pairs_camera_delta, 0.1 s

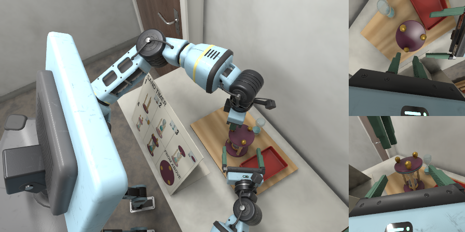R 245 129 759, 10 -79 60, 99 3 -12, 110. L 214 23 741, 9 49 87, -38 82 -43, 32. Base. Camera 886, -10 -49 -86

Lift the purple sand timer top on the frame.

R: position x=+0 y=-2 z=+1 rotation rx=-0.1 ry=+0.1 rz=+0.0 | L: position x=+0 y=+0 z=+0 | base forward=+0 left=+0 turn_left=+0.0
